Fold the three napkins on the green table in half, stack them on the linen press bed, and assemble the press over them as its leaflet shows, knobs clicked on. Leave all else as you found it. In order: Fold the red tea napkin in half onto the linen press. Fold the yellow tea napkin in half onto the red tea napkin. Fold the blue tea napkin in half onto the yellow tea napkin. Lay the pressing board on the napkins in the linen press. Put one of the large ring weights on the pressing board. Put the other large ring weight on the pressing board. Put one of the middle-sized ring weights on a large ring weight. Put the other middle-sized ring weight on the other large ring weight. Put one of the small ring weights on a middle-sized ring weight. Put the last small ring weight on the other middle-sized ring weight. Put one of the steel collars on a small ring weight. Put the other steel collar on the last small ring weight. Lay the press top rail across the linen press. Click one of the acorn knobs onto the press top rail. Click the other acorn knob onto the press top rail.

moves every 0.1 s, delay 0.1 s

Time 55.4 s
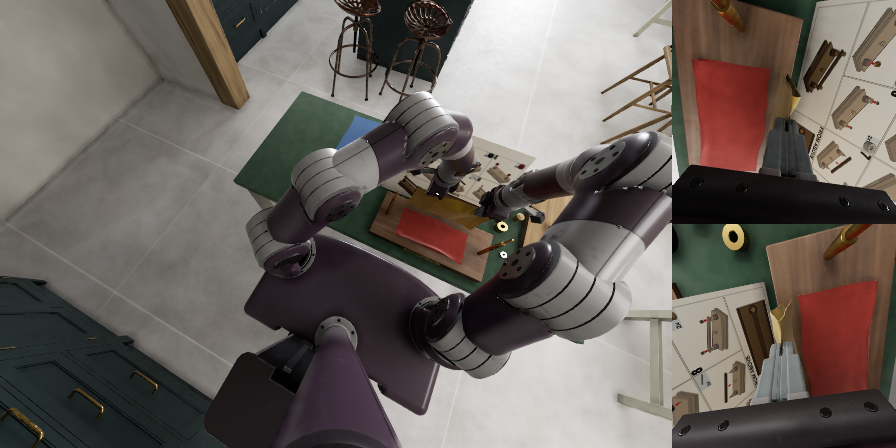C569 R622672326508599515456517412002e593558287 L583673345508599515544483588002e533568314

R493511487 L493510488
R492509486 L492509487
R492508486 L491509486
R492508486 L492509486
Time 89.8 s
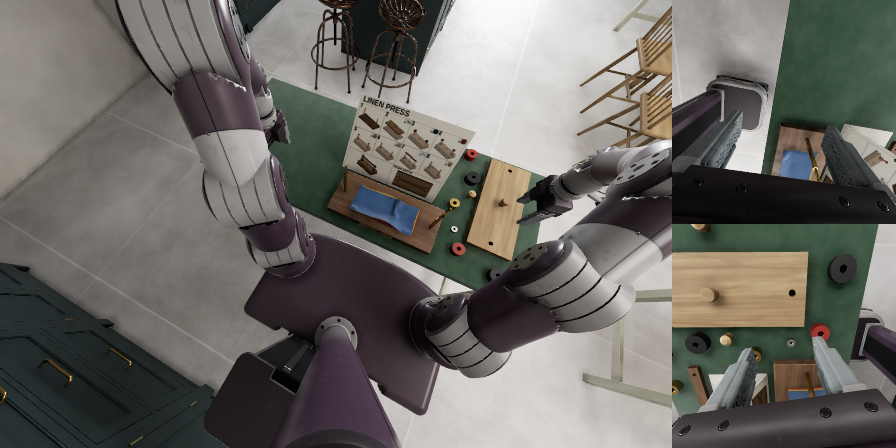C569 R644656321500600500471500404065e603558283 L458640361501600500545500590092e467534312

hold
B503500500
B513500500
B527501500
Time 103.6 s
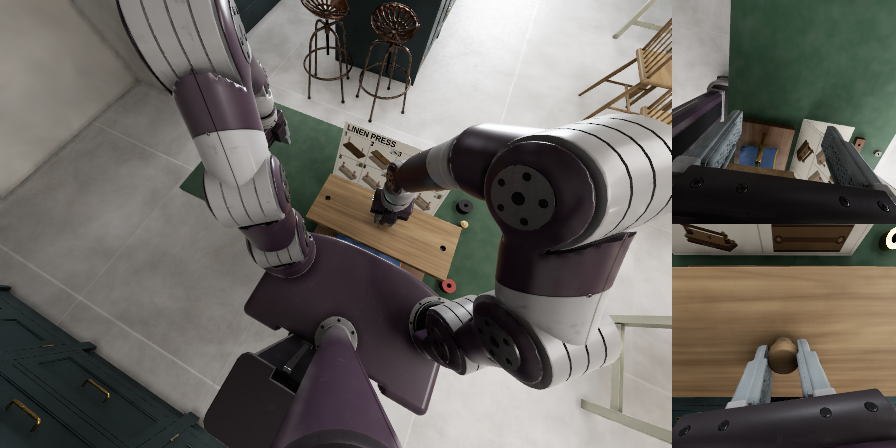C569 R537652312500600500596500473032e548539274 L458640361500600500545500590092e468534312

R501501498
R501501499
R501502499
R500502498
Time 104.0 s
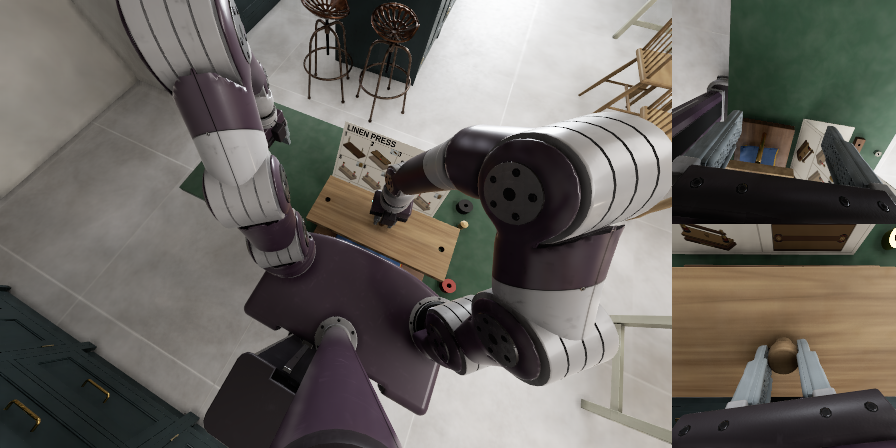C569 R537655312500600500596500473032e548540275 L458640361500600500545500590092e468534312

R500502498
R500502498
R501501498
R501501498
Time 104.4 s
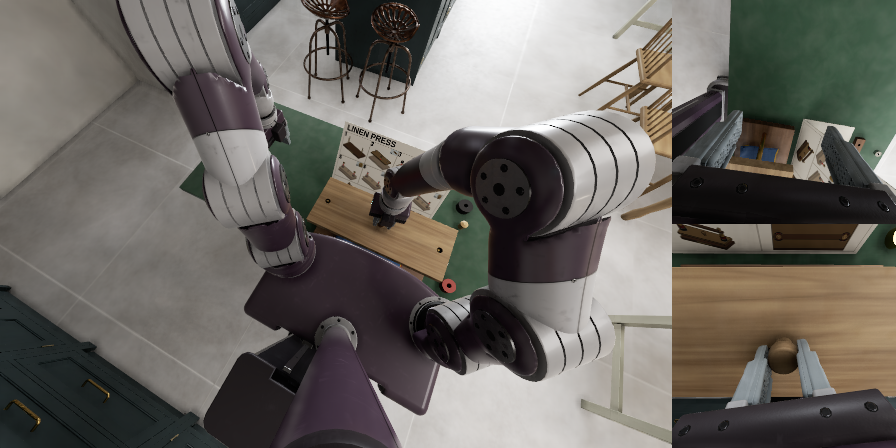C569 R537658312500600500596500473032e547541277 L458640361500600500545500590092e468534312

R500502499
R500502499
R500502498
R501501498
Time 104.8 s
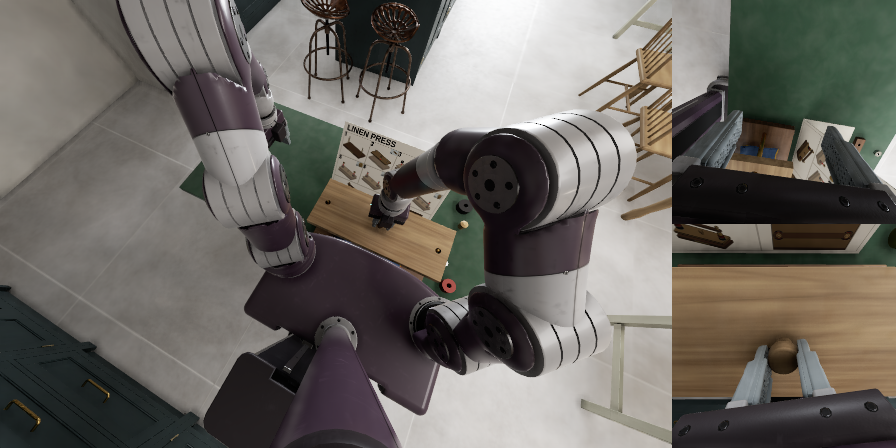C569 R537660312500600500596500473032e546543279 L458640361500600500545500590092e468534312

R501500498
hold
R500497498
hold
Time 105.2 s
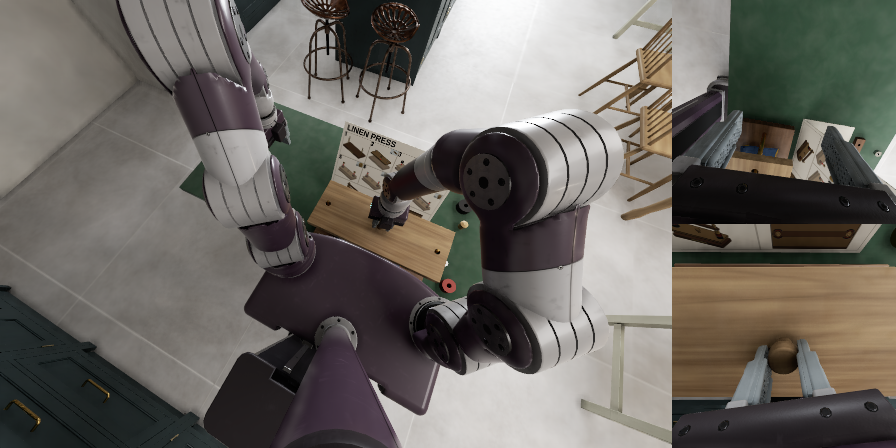C569 R537662312500600500596499473032e546544280 L458640361500600500545500590092e468534312

hold
R500497499
R500499499
R500501498500501500500
R500501498
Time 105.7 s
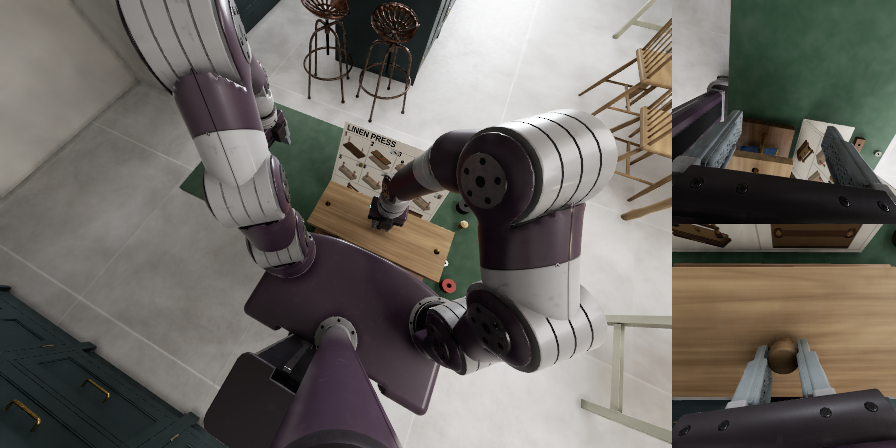C569 R537663312500600500596500472032e546544281 L458640361500600500545500590092e468534312

R500501498
R500502499
R500503499501500501500
R500503498
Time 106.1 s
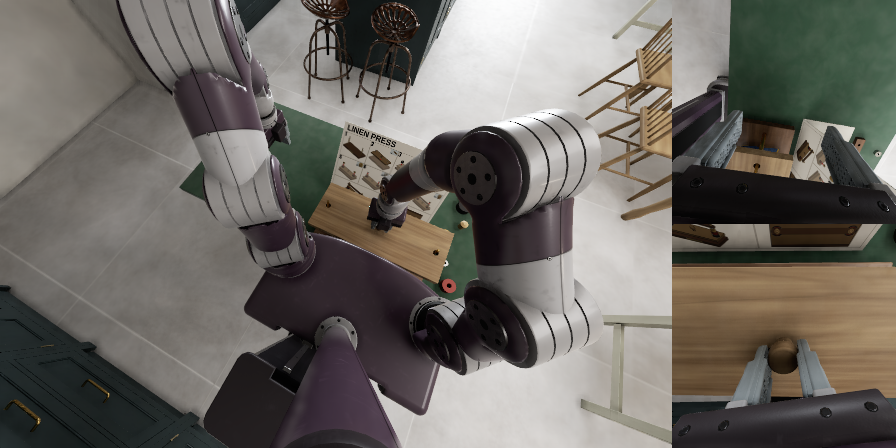C569 R537665312501600499596499471032e545545282 L458640361500600500545500590092e468534312

R501503497
R501496498500500500500
hold
hold
